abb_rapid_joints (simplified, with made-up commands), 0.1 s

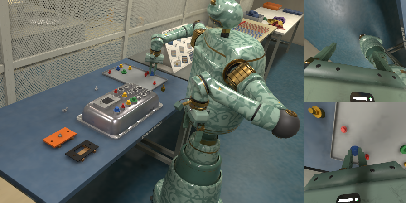R joints 99 113 -116 126 -130 87 -88, 226 -495 65, -1 0 -100, 98 -21 -1, 16. L joints 136 94 -121 136 137 -122 85, 293 382 211, 0 0 -100, 0 -100 0, 110. Torso joints 365. Base. Camera 729 1236 839, -26 -84 -48, -97 21 15
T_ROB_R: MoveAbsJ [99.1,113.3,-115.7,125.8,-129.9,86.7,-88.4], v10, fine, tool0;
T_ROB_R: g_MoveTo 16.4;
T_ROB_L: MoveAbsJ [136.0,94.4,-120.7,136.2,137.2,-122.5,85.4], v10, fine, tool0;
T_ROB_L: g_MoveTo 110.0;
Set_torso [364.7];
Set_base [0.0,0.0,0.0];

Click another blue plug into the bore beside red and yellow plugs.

T_ROB_R: MoveAbsJ [102.8,106.7,-115.1,129.7,-130.9,92.9,-80.9], v300, fine, tool0;
T_ROB_R: g_MoveTo 0.3;
T_ROB_L: MoveAbsJ [135.9,94.5,-120.9,136.2,136.9,-122.2,85.2], v10, fine, tool0;
Set_torso [365.6];
Set_base [0.1,0.0,0.0];
